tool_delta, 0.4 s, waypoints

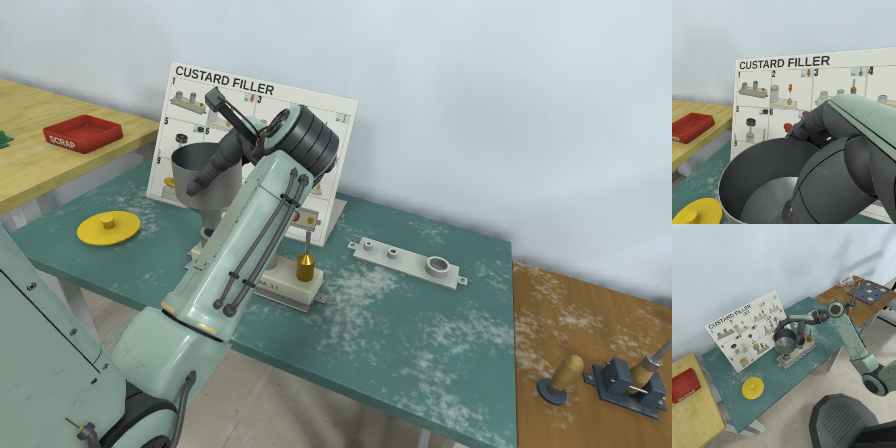R -174 323 584, -71 68 18, 16 -9 98, 107, tips 19 -5 150, 26 124 149, 5 119 151, -16 120 146. Camera 545, 7 58 81, 99 -11 0

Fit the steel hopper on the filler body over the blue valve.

R493500506500500500485t501530503i499479504m501488500r500500500
